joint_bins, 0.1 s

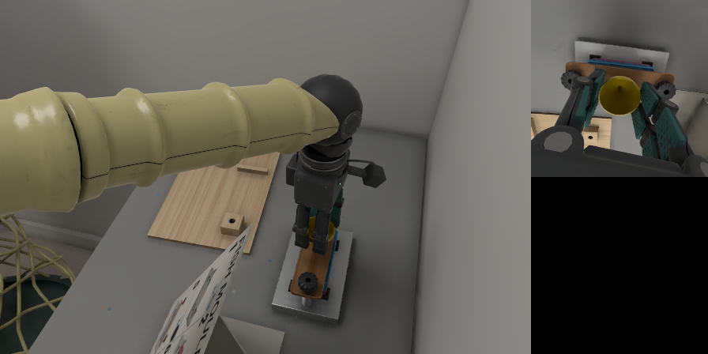R joints 118 31 47 82 119 68 66, 873 -227 126, 1 0 -100, -48 -87 0, 47. Torso joints 613. Camera 772 -684 711, 3 70 -71, 100 -7 -2

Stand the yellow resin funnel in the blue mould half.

127 128 128 128 128 127 128 82 128
